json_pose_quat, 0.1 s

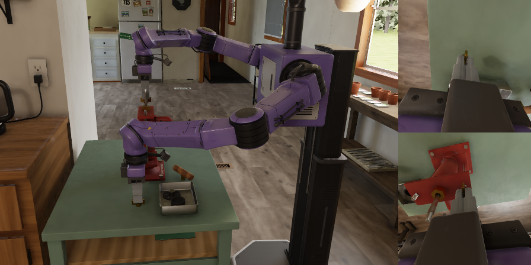R 585 -45 295, 0 0 -100, 8 -100 0, 4. L 583 312 58, 0 0 -100, 8 -100 0, 4. Base. Camera 453 1287 616, -5 -94 -33, -100 5 2
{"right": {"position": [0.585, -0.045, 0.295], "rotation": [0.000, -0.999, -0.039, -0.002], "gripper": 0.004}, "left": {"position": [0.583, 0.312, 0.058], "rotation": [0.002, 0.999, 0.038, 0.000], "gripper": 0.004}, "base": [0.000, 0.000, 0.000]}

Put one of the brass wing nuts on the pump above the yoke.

{"right": {"position": [0.585, -0.045, 0.287], "gripper": 0.000}, "left": {"gripper": 0.000}}
